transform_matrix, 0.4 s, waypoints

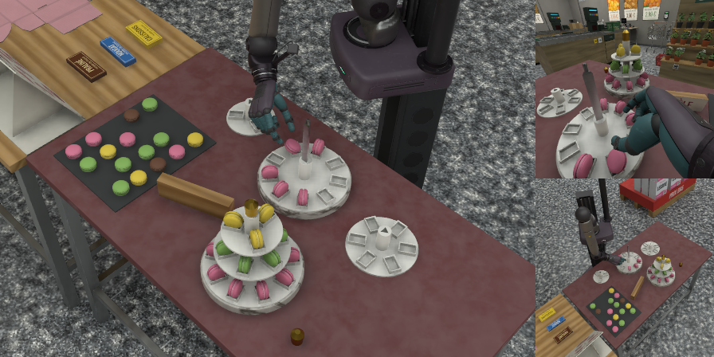R 335 205 127, -40 53 -75, 66 73 17, 31, tips 15 15 124, 15 79 126, 7 43 74, -10 40 66, -22 39 59. Base. Camera 665 1454 1439, -15 -64 -75, -98 22 1
matrix: -0.638 0.661 -0.395 0.335 0.432 0.732 0.527 0.205 0.637 0.166 -0.752 0.127; gripper: 0.031; thumb: 0.015 0.015 0.124; index: 0.015 0.079 0.126; middle: 0.007 0.043 0.074; ring: -0.010 0.040 0.066; little: -0.022 0.039 0.059
base: 0.000 0.000 0.000

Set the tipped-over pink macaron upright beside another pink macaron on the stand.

matrix: -0.876 0.299 -0.380 0.315 0.209 0.943 0.260 0.187 0.436 0.149 -0.888 0.117; gripper: 0.032; index: 0.015 0.078 0.126; ring: -0.010 0.040 0.065; little: -0.021 0.040 0.059
